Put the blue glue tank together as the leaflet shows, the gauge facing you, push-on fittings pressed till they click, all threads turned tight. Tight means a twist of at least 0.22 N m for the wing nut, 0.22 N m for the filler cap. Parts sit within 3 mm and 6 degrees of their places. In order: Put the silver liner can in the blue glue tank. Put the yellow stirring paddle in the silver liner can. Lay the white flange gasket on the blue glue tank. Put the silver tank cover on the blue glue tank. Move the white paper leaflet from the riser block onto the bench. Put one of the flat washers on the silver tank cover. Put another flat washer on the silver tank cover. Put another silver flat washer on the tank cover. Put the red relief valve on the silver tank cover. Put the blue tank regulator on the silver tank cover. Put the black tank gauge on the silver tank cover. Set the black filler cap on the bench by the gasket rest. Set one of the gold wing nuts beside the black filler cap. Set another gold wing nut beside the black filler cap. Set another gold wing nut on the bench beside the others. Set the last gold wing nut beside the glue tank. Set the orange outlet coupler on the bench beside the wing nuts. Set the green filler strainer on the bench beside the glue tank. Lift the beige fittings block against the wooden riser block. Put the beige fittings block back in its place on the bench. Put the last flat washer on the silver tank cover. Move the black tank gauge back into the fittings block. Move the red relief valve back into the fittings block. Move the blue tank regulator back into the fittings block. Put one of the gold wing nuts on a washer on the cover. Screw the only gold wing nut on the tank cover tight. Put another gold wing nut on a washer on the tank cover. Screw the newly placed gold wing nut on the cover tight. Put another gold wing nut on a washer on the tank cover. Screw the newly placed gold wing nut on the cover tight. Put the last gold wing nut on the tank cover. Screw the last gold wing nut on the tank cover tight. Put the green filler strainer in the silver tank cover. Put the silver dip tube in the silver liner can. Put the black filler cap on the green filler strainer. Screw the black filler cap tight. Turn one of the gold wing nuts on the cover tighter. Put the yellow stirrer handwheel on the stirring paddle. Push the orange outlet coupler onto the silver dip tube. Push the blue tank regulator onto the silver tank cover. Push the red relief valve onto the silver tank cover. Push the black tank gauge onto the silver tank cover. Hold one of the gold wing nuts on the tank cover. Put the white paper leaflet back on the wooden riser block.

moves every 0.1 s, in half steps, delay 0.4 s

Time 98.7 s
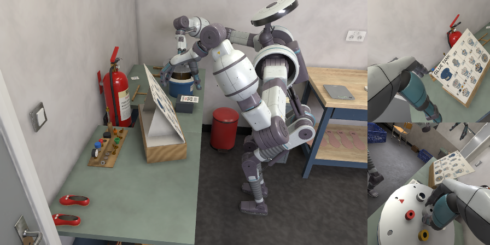C535 R503689720497600501494501400024t523535653i530580655m506580654e591670803 L502634523500600500597501475119t521514652i530370654m506370654e591667483

hold
hold
R502494501499508502500
R505494503495526503500
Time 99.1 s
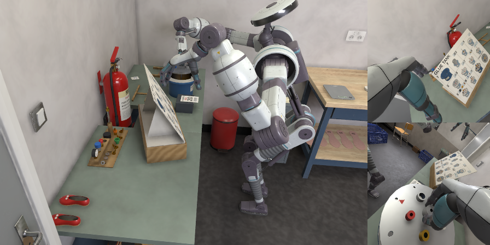C535 R504691720497600501496501400024t522535653i530580655m506580655e592670803 L502634523500600500597500475119t521514652i530370654m506370654e591667483

R507496502493530504500m501486494
R505498503
R502502501499504502500
R500504498
R500504498
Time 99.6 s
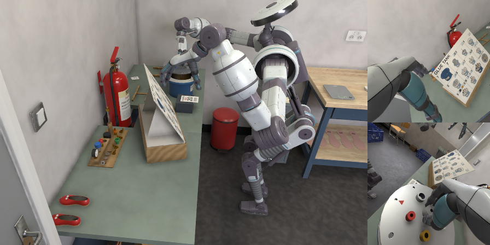C535 R504691720496600500488499401024t521535653i530579655m506580655e595671805 L501634523500600501597500475119t521514652i530370654m506370654e591667483

R502502500
R502502500
R502502500
R502504500
